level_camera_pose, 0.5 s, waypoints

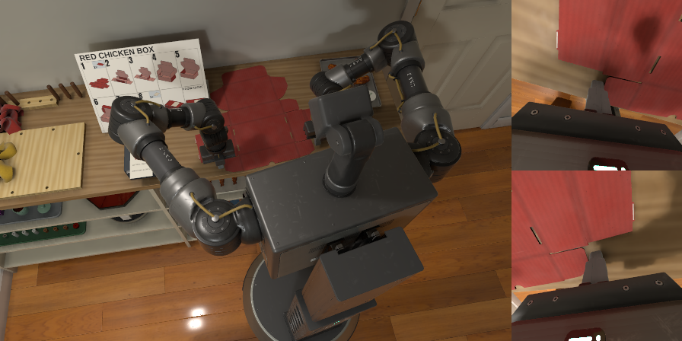R 196 1214 719, 0 100 0, 97 0 25, 0. L -157 1214 628, 0 100 0, 97 0 25, 0. Base. Camera 1226, -2 90 45, 100 3 0
R549804430500600500597500525000 L461804407500600500597500525000 B500500500

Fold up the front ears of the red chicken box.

R549805430500600500597500525000 L461805407500600500597500525000
